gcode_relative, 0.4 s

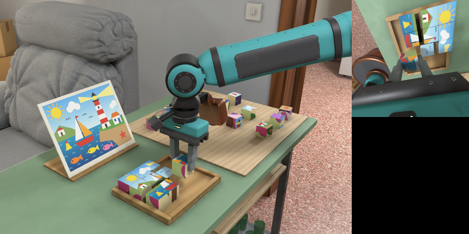R 575 393 98, 0 0 -100, 100 1 0, 39. Camera 114 1014 577, 56 -72 -42, -79 -62 1

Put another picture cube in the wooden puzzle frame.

G91 G1 X-0.2 Y-0.1 Z-2.0 A0.0 B0.0 C0.0 S33.1
